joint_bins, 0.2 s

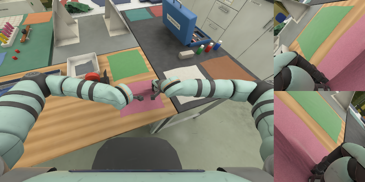R joints 61 52 -75 121 51 -83 100, 446 -103 833, 0 0 -100, 96 26 0, 0, tips 13 32 105, 18 41 105, 4 41 105. L joints 68 38 -79 127 80 -134 162, 396 72 863, 1 1 -100, -97 -26 -1, 0, tips 12 -31 105, 17 -43 106, 3 -41 106. Torso joints 240. Base. Head 0 52. Camera 133 0 1350, 51 0 -86, 0 -100 0

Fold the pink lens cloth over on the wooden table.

128 128 128 127 128 128 127 0 128 128 128 128 128 128 128 128 128 128 128 128 128 128 128 128 0 128 128 128 128 128 128 128 128 128 128 128 128 128 128 128
